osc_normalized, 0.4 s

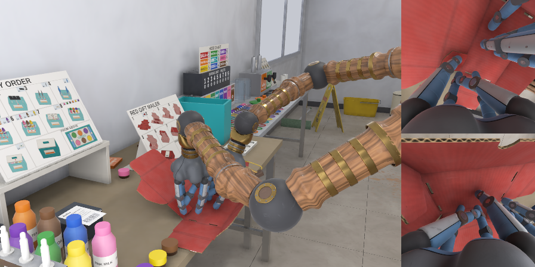R 716 -12 789, 27 28 -92, 63 67 39, 0, tips 0 29 159, 31 6 189, -1 38 191, -32 4 189. L 758 91 814, 7 -17 -98, -34 -93 13, 0, tips 0 -29 159, 32 -3 190, -1 -37 190, -32 -3 190. Base. Camera 265 1083 1377, 40 -87 -29, -91 -42 0

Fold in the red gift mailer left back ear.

[0.000, 0.000, 0.000, 0.000, 0.000, 0.000, 1.00, 0.000, 0.000, 0.000, 0.003, -0.006, -0.001, 0.000, -0.017, 0.003, 0.016, -0.006, 0.001, -0.160, 0.404, 0.156, -0.029, 0.011, -0.283, 1.00, 0.000, 0.000, 0.000, 0.013, -0.010, 0.000, 0.000, 0.000, 0.000, 0.000, 0.000, 0.000, 0.000, 0.000, 0.000]
